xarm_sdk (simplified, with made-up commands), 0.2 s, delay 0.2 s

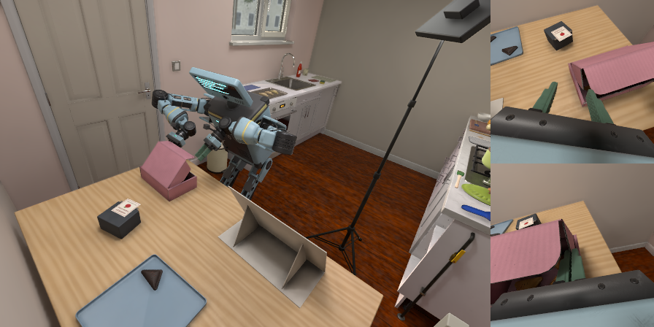R 531 -138 135, 93 -1 -37, -1 -100 0, 2. L 498 141 212, 73 -17 -66, -43 -87 -25, 56. Base. Camera 1160 945 850, -67 -51 -54, -66 75 10
right.set_servo_cartesian([530.7, -137.9, 135.3, -179.3, -68.0, -1.3])
right.set_gripper_position(12)
left.set_servo_cartesian([497.8, 141.4, 212.2, -159.5, -44.8, -41.1])
left.set_gripper_position(429)
base.move(0.0, 0.0, 0.0)

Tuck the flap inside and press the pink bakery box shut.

right.set_servo_cartesian([531.6, -137.9, 130.8, -180.1, -66.2, -0.6])
right.set_gripper_position(0)
left.set_servo_cartesian([515.1, 56.9, 231.2, -147.7, -34.2, -74.6])
